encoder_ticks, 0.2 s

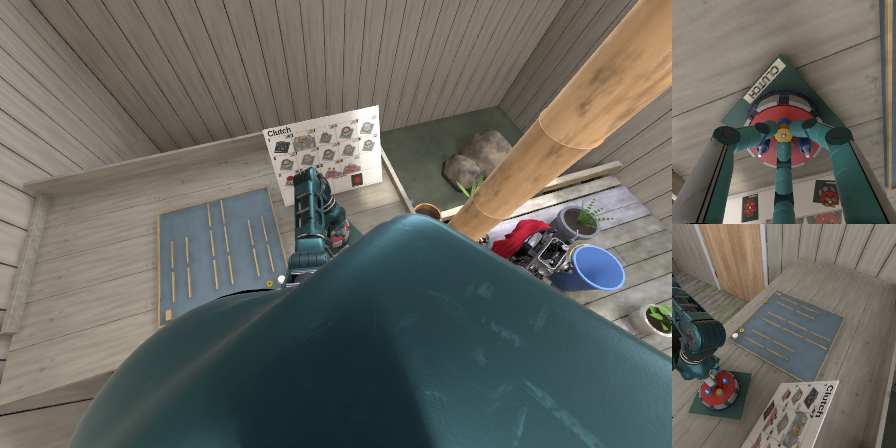R joints 48 27 64 -34 -114 -60, 311 -340 94, 0 0 -100, 100 7 0, 16, tips 0 -17 152, 14 8 152, -14 8 152. Torso joints 830. Base. Head -53 63. Camera 69 -51 885, 28 -36 -89, -79 -61 0
2595,2357,2772,1665,756,1370,16,0,-17,152,14,8,152,-14,8,152,830,0,0,2048,1450,2763

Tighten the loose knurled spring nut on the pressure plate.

2592,2348,2787,1655,765,1343,15,0,-18,152,15,8,152,-15,8,152,830,0,0,2048,1451,2763
